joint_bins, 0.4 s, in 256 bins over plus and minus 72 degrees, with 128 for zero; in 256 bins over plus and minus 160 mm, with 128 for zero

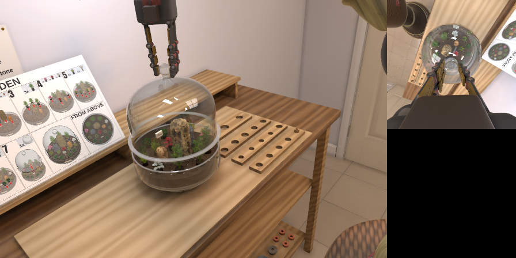R joints 25 21 13 65 0 81 -125, 630 -281 364, 0 0 -100, 99 17 0, 36. Torso joints 247. Camera 223 422 644, 38 -77 -51, -92 -39 -9

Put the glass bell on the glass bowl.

128 128 128 128 128 128 128 0 128
